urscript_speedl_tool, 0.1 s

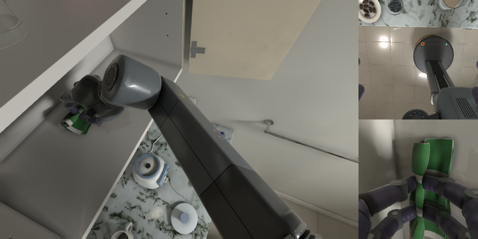R -271 384 285, -71 64 29, 60 76 -24, 1, tips 22 -8 176, 22 13 175, -22 11 174, -22 -9 175. L -5 236 -520, 0 100 0, 37 0 93, 151, tips 22 88 176, 22 -88 176, -22 -88 176, -22 88 176. Camera 1852, 0 85 53, 100 0 0

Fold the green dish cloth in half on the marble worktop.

speedl(in_tool([0.081, -0.017, 0.020, 0.00, 0.00, 0.00]), a=5) # right
rq_move(255) # right
set_thumb([0.000, 0.000, 0.000]) # right
set_index([0.000, 0.000, 0.000]) # right
set_middle([0.000, 0.000, 0.000]) # right
set_ring([0.000, 0.000, 0.000]) # right
speedl(in_tool([0.002, 0.002, 0.000, 0.00, 0.00, 0.01]), a=5) # left
rq_move(0) # left
set_thumb([0.000, 0.000, 0.000]) # left
set_index([0.000, 0.000, 0.000]) # left
set_middle([0.000, 0.000, 0.000]) # left
set_ring([0.000, 0.000, 0.000]) # left
